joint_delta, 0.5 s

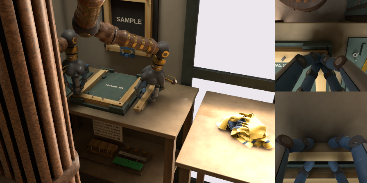R joints -55 52 111 76 137 76 -1, 616 -98 18, -3 26 -97, -77 61 19, 54, tips 0 -36 179, 36 0 179, 0 38 179, -37 0 180. L joints -21 -14 13 112 3 -98 -31, 431 217 66, 1 0 -100, -78 63 0, 0, tips 0 9 180, 11 -1 180, 0 -11 180, -9 -1 179. Torso joints 604. Base. Camera -626 -723 895, 75 41 -52, 48 -88 -1

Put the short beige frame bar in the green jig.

R501500500497500497502481t500505497i491500496m501492497r509499495 L500500500482501514499500t500491495i489501494m500512494r509502495 T499 B500500500
